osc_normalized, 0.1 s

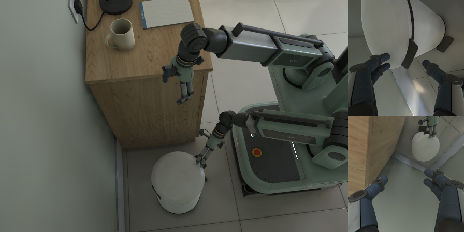R 616 -25 856, 25 6 -97, -50 86 -7, 77, tips 0 -48 146, 12 46 147, -12 47 147. L 496 88 373, 46 49 -74, -51 -54 -67, 69, tips 0 44 145, 12 -42 147, -12 -42 147. Camera 656 497 1735, -3 -43 -90, -99 11 -2

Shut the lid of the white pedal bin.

[0.000, 0.000, 0.000, 0.000, 0.000, 0.000, -0.22, 0.000, 0.000, 0.000, 0.000, 0.000, 0.000, 0.000, 0.000, 0.000, -0.036, -0.068, 0.069, 0.000, 0.000, 0.000, -0.09, 0.000, 0.000, 0.000, 0.000, 0.000, 0.000, 0.000, 0.000, 0.000]
